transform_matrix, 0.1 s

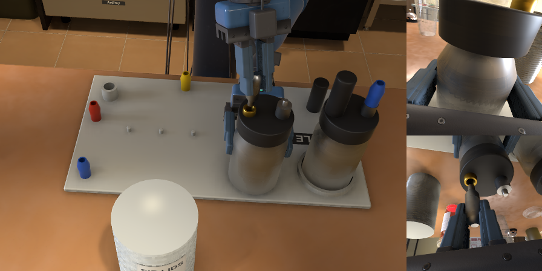R 670 75 249, 40 18 -90, -40 92 0, 19. L 663 101 95, 99 6 -8, 6 -100 0, 91. Camera 1193 20 736, -65 -2 -76, -9 99 5
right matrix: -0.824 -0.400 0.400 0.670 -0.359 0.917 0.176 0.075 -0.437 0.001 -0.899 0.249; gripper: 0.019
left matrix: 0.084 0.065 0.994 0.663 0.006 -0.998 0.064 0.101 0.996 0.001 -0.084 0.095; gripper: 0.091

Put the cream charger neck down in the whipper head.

right matrix: -0.825 -0.400 0.399 0.670 -0.359 0.917 0.176 0.075 -0.437 0.002 -0.900 0.248; gripper: 0.013
left matrix: 0.091 0.064 0.994 0.663 0.009 -0.998 0.063 0.101 0.996 0.003 -0.092 0.091; gripper: 0.081
